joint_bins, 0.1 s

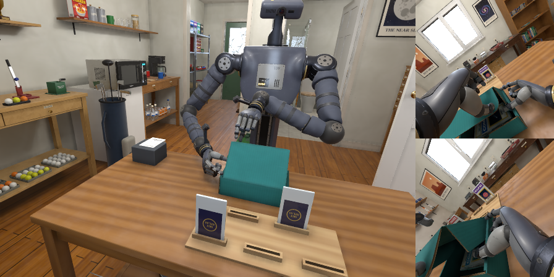R joints 3 38 -37 99 30 5 92, 514 -105 77, 31 95 -10, 95 -31 -6, 57, tips 15 -2 125, 17 97 125, 6 44 74, -10 40 66, -21 39 60. L joints 44 11 -78 122 -16 -95 72, 452 -78 182, 46 -14 -88, -87 13 -48, 32, tips 15 -15 124, 15 -79 125, 6 -44 74, -10 -40 66, -21 -39 59. Torso joints 690. Base. Camera 1274 31 477, -90 -26 -35, -29 96 3

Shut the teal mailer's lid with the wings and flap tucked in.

128 128 127 127 128 128 128 152 128 128 128 128 128 128 128 128 128 128 128 128 128 128 128 125 131 122 123 115 136 135 86 128 128 128 128 128 128 128 128 128 128 128 128 128 128 128 129 128 128 128
